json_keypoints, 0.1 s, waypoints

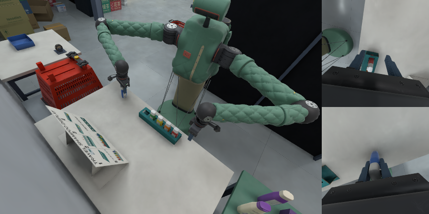R 592 -304 73, 0 0 -100, -35 -94 0, 26. L 690 284 172, 0 0 -100, 99 -13 0, 58. Base. Camera 1187 278 891, -59 -26 -76, -53 84 12
{"right": {"points": [591.5, -303.9, 193.0, 599.9, -282.1, 73.1, 583.9, -325.2, 73.0]}, "left": {"points": [690.0, 284.1, 292.3, 728.7, 279.3, 172.2, 651.3, 289.4, 172.3]}, "base": [0.0, 0.0, 0.000]}

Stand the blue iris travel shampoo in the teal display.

{"right": {"points": [591.3, -302.7, 199.8, 598.8, -283.5, 79.9, 585.2, -321.3, 79.7]}, "left": {"points": [689.6, 283.1, 292.6, 728.2, 279.2, 172.5, 650.9, 290.0, 172.7]}, "base": [0.0, 0.1, 0.001]}
